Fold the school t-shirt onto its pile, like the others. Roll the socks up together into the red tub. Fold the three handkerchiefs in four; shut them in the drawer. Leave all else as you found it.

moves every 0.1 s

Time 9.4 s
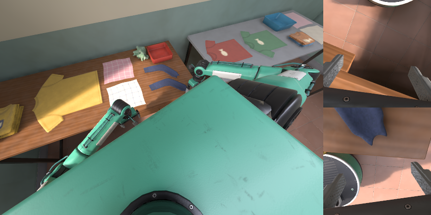C564 R556673371500600500580500560110e627586321 L445683311500600499419499441110e396635233 E464564

R500499499 L500499499
E509498
E531492
E564484
E598476
E626470
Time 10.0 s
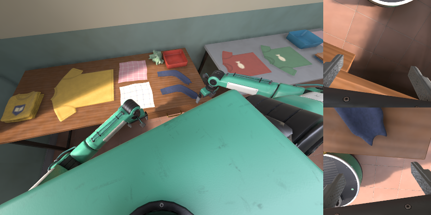C561 R583674355500600500591500542110e642587292 L462683319500600499409499458110e397636253 E476561

E643466
E647464
E637467
E614472
E580480
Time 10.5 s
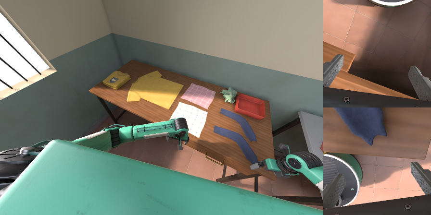C551 R641677266500600499596500471110e644590179 L527686319499600500404499529110e435639312 E517551

hold
hold
hold
hold
hold
hold
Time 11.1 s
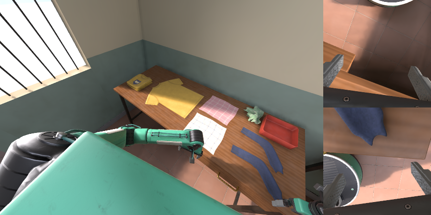C549 R645678243500600499590500457110e634590156 L540687312499600500410499544110e449640320 E526549

hold
E496500
E480498
E454494
E424489
E394485
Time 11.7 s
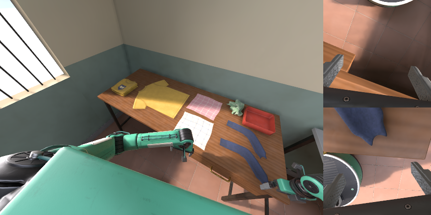C547 R640678271500600499597500475110e646591184 L523688319499600500403499525110e432640309 E514547

E368481
E348478
E335476
E329476
E331476
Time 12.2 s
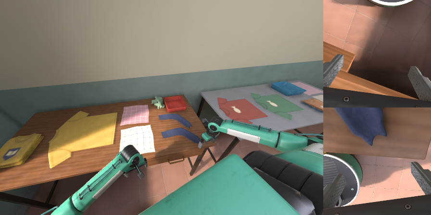C541 R566681361500600500585500553110e633593306 L451690309500600499415499447110e396642236 E468540

E341477
E358480
E382483
E410487
E443492
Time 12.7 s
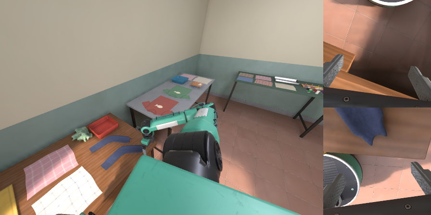C535 R470683374501600500533500594110e557595373 L412692263500600499466499406110e414644171 E429535

hold
hold
hold
hold
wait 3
E511502
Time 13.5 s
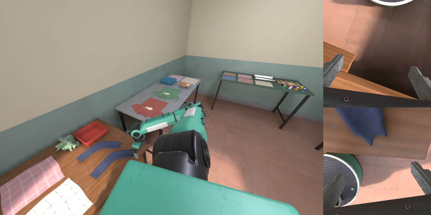C535 R460683372501600500527500596110e547595377 L409692257500600499473499404110e418645165 E425534

E534508
E567515
E601523
E629529
E645533
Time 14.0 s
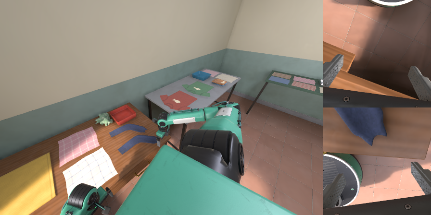C539 R512681377501600500559500581110e595594351 L425690286500600499441499419110e401643197 E446539

E648534
E637531
E613526
E580518
hold
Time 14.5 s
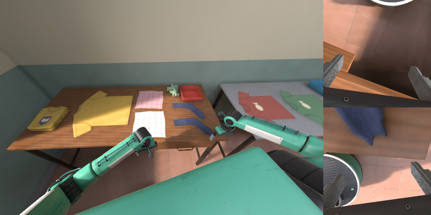C548 R601678337500600500596500527110e650591265 L476687321499600499404499473110e402640266 E484548

hold
hold
hold
hold
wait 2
R496496498500498500500 L497497498500502500500
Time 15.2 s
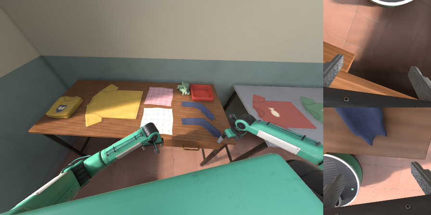C549 R608678329500600499598500520110e652590254 L482687322499600499402499481110e404639273 E489549

R492494497500496500494 L495493496500504500494
R484489497500492500500 L492486494500508500500
R477485496501488500492 L489480491501512500493
R472482495501485500500 L486476489501515499500
R469481494500483500493 L484475487500517499494
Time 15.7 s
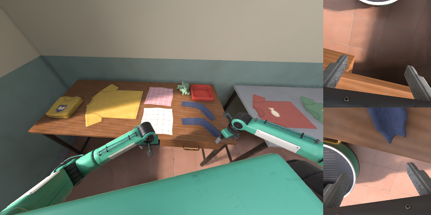C549 R598671328500600500592500539090e652589257 L477678318500600500400500500091e398637273 E489549

R467483496500483500500 L483477487500518500500
R467486496500482500495 L484481487500518500494
R467490496500482500500 L485486486500518500500
R468493496500482500495 L484489486500518500496
R468495497500482500500 L484490486500518500500
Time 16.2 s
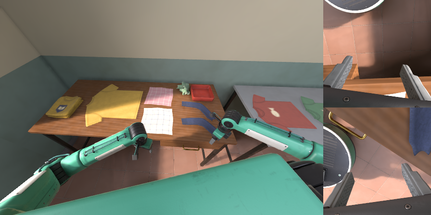C549 R581666327501600500575500566080e649596263 L469670312500600500405500532081e387631273 E489549

R468494497500482500495 L484491485500518500494
R467495497500482500500 L484492485500518500500
R467495497500482500495 L484492486500518500495
R468496497500482500500 L484492486500518501500
R469496497500483500495 L485493484500518501495
